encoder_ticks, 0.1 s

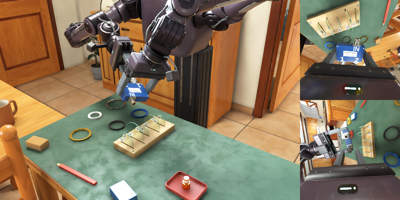R joints 65 28 -63 114 -43 -23 164, 482 150 175, 38 82 -43, -3 -45 -89, 34. L joints -42 126 42 102 -46 39 35, 532 210 153, 14 -50 -85, 91 -27 31, 80. Torso joints 623. Camera 1025 718 486, -66 -60 -46, -66 75 -3
2784,2365,1330,3343,1554,1791,3915,34,1575,3479,2525,3205,1528,2489,2451,80,623

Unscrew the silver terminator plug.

2782,2334,1318,3309,1568,1782,3895,33,1576,3477,2525,3207,1527,2489,2451,70,623
